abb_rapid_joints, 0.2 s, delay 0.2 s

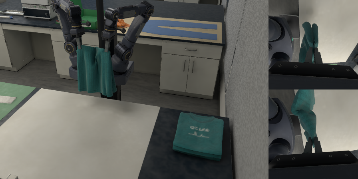R joints -88 9 -43 98 -9 78 -44, 316 -14 435, 15 14 -98, 99 -2 15, 7. L joints -32 -11 -4 104 -15 84 119, 316 170 434, 15 -14 -98, 99 2 15, 6. Torso joints 573. Base. Camera 1796 743 1128, -82 -22 -53, -26 97 0
T_ROB_R: MoveAbsJ [-87.6,8.7,-42.6,97.6,-9.1,78.4,-44.0], vmax, fine, tool0;
T_ROB_R: g_MoveTo 7.1;
T_ROB_L: MoveAbsJ [-32.1,-10.6,-3.8,104.3,-15.3,84.3,118.6], vmax, fine, tool0;
T_ROB_L: g_MoveTo 5.9;
Set_torso [572.8];
Set_base [0.0,0.0,0.0];

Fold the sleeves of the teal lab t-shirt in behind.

T_ROB_R: MoveAbsJ [-87.5,4.6,-43.0,100.3,-17.2,78.0,-43.5], vmax, fine, tool0;
T_ROB_R: g_MoveTo 4.2;
T_ROB_L: MoveAbsJ [-33.1,-8.3,-0.8,105.1,-19.5,80.2,123.5], vmax, fine, tool0;
T_ROB_L: g_MoveTo 4.3;
Set_base [0.1,-0.1,0.0];
